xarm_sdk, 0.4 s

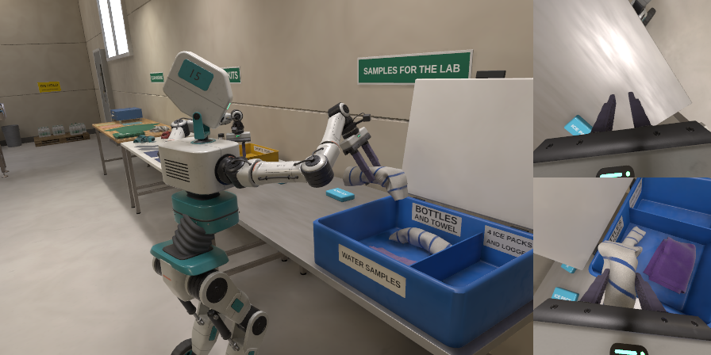R 415 -565 279, 22 -45 -86, -97 -8 -21, 57. L 512 317 182, 0 0 -100, -74 68 0, 30. Base. Camera -794 -1277 687, 66 70 -28, 71 -70 -7
right.set_servo_cartesian([415.3, -565.3, 279.1, -166.5, -27.3, -91.3])
right.set_gripper_position(381)
left.set_servo_cartesian([511.8, 317.1, 181.9, 179.8, 0.1, -132.7])
left.set_gripper_position(201)
base.move(0.0, 0.0, 0.0)

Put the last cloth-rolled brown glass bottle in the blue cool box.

right.set_servo_cartesian([382.3, -644.5, 268.2, -166.6, -27.6, -103.1])
right.set_gripper_position(316)
left.set_servo_cartesian([511.6, 317.4, 181.8, 179.8, 0.1, -132.7])
